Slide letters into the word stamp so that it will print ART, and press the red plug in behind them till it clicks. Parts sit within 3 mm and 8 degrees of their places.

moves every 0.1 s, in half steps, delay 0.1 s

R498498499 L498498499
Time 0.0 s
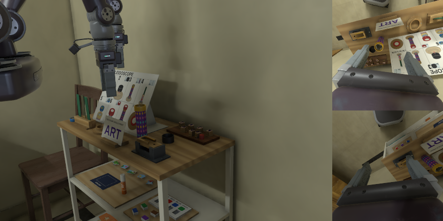C515 R451545472500600500466500594094e427426450 L447532548499600499467500594094e404424528

B500500497
B500501490
B500502480
B500503470
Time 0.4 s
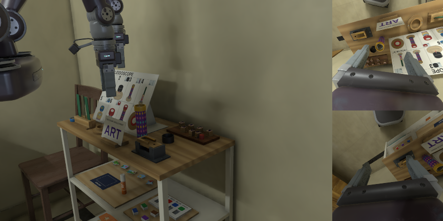C515 R452545471500600500468500595094e426426450 L449532546499600499469500595094e405424528

B500503460
B500504451
B500505443
B500505436
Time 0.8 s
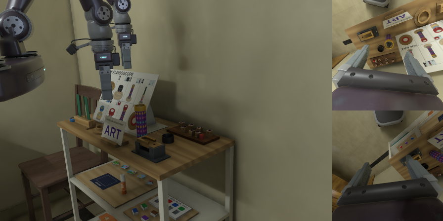C515 R452545461500600500480500598094e424426444 L458532537499600499481500598094e412424524

B500506429
B501506425
B501507421
B500507419
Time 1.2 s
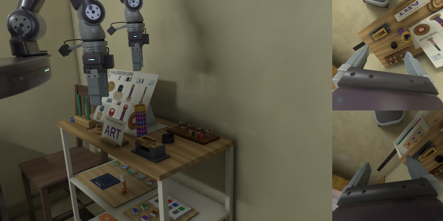C515 R450545445500600500501500600094e419426435 L472532517499600500502500600094e423424516

B500507417
B500507417
B501507419
B501506422
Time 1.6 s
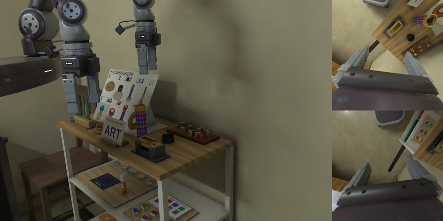C515 R443545428500600500525500597094e411426425 L482532493499600500526500597094e434424503

B500506426
B500506433
B500505439
B500504446
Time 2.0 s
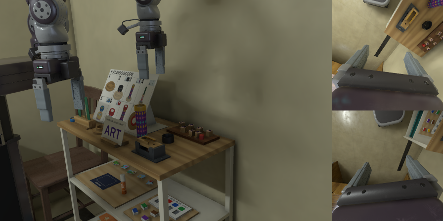C515 R434545415500600500545500589094e402426418 L486532470499600500546500589094e441424489

B500504455
B500503464
B500502474
B500501484
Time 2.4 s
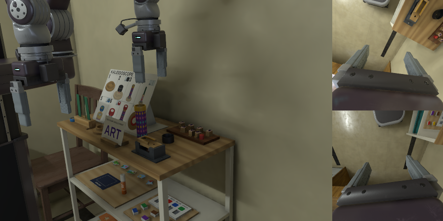C515 R427545408500600500556500583094e395426415 L485532456499600500557500582094e444424480

B500501494
hold
hold
hold
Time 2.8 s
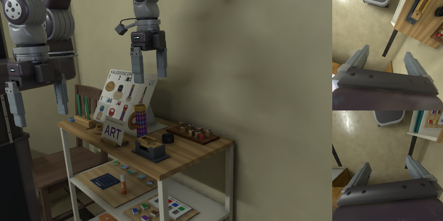C515 R426545407500600500557500582094e394426415 L485532454499600500558500581094e445424478

hold
L497500501
L500504515500496500500
L503514534500490500494
L509528562501482498500
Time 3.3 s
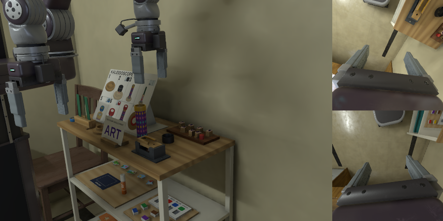C515 R426545407500600500557500582094e394426415 L485533455499600500557500582094e445424479

L513542588501474498496
L516550606501470498500
L518554618500466500495
L519554621501466498500
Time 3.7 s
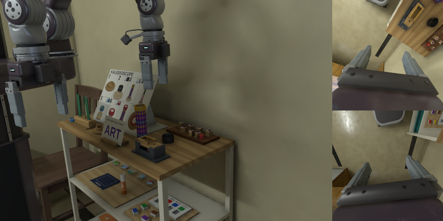C515 R426545407500600500557500582094e394426415 L488541471499600500543500590084e451427485

L520554619501466498494
L518556618501466498500
L517556620503464499495
L517556620503464499500
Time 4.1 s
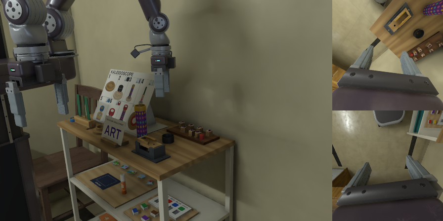C515 R426545407500600500557500582094e394426415 L493553496499600499519501598073e460434499

L520554619503466497496
L520556619503466497500
L519556621502466494497
L519554621502466494500
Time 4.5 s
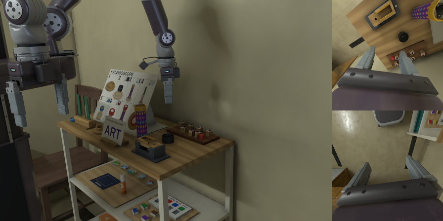C515 R426545407500600500557500582094e394426415 L498566521500600499493501600064e468445515

L520554619503464493500
L521554620506464492500
L520554617506466490496
L519550610506468490500
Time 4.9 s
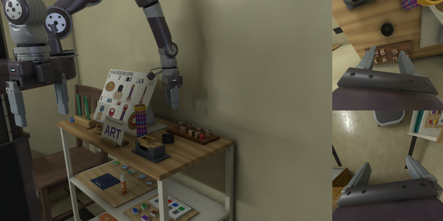C515 R426545407500600500557500582094e394426414 L502578546504600500468501595061e470459532

L517542598506472490500
L514536580506478492500
L508530558505484493500
L505524530
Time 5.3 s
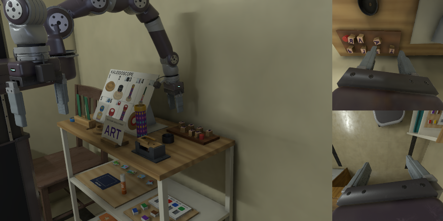C515 R426545407500600500557500582094e394426414 L506588567509599504450501586057e469472543

L500520511503496499500
L499510502
hold
hold
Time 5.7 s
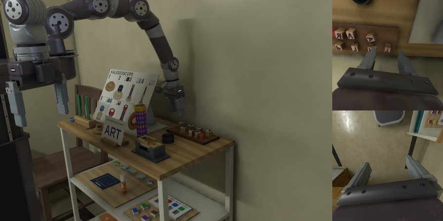C515 R426545407500600500557500582094e394426414 L507593571510599506446500584057e469478545

hold
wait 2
L496496498
L496494498
hold
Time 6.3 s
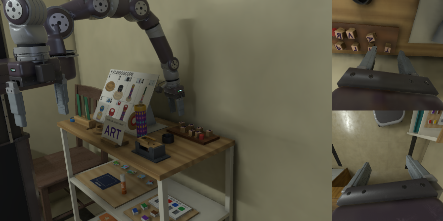C515 R426545407500600500557500582094e394426414 L507592571510599507446500584057e469477545

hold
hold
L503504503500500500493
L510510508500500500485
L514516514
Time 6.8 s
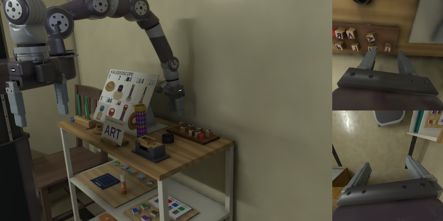C515 R426545407500600500557500582094e394426414 L507592571510599507446500584050e469478545

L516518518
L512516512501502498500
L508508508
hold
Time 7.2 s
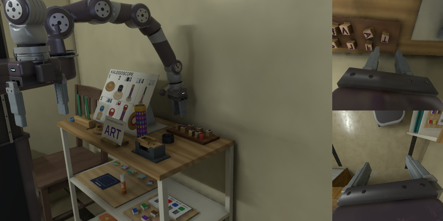C515 R426545407500600500557500582094e394426414 L511596574510599506446500584042e469484546

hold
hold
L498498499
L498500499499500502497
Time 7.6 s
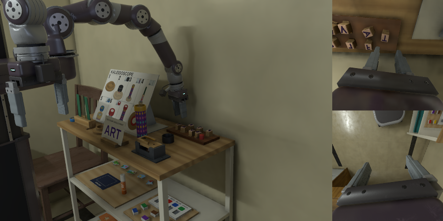C515 R426545407500600500557500582094e394426414 L511597575510599507447500585042e469485546

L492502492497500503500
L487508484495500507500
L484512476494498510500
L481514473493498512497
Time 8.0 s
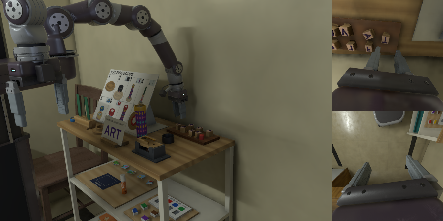C515 R426545407500600500557500582094e394426414 L510598573508600505447500585039e470486546

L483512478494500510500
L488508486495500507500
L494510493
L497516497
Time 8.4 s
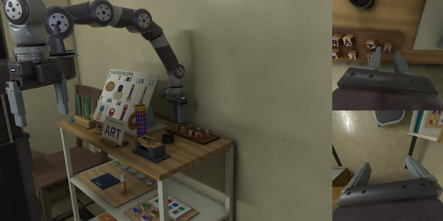C515 R426545407500600500557500582094e394426414 L507601569500600500446500584036e471489545

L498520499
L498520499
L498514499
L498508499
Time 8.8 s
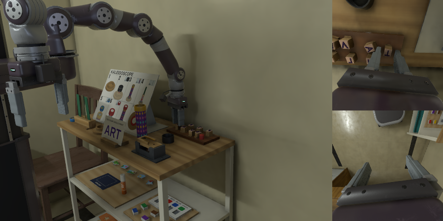C515 R426545407500600500557500582094e394426414 L507605568500600500446500584036e471493545

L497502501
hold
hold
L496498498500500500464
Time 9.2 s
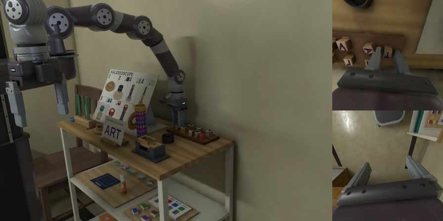C515 R426545407500600500557500582094e394426414 L507607569500600500446500584036e470495545

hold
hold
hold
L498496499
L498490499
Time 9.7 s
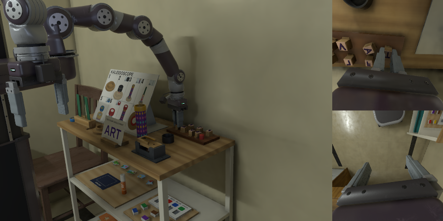C515 R426545407500600500557500582094e394426414 L507607569500600500446500584019e470495545

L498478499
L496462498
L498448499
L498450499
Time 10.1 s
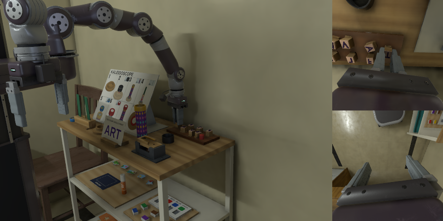C515 R426545407499600500557500582094e394426414 L507603568500600500446500584019e471491545

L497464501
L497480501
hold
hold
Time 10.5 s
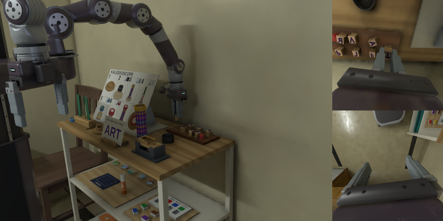C515 R426545407500600500557500582094e394426414 L507595569500600500446500584019e470484545

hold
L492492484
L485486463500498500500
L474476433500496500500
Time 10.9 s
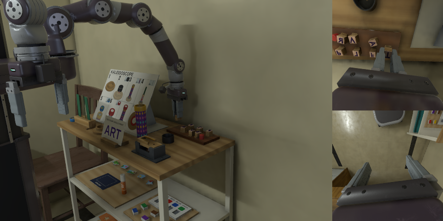C515 R426545407499600500557500582094e394426414 L507595568500600500446500584019e470483544

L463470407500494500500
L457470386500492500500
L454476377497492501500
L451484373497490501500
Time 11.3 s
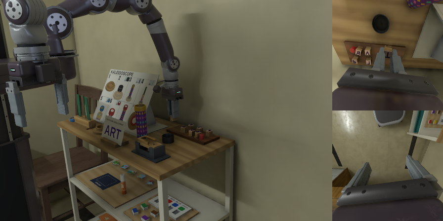C515 R426545407499600500557500582094e394426414 L501590550500600501442499582019e472470535

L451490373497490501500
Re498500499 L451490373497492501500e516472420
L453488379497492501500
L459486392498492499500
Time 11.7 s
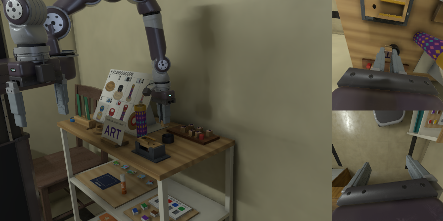C515 R426545407499600500557500582094e394426415 L491587523500600501437499578019e474462519

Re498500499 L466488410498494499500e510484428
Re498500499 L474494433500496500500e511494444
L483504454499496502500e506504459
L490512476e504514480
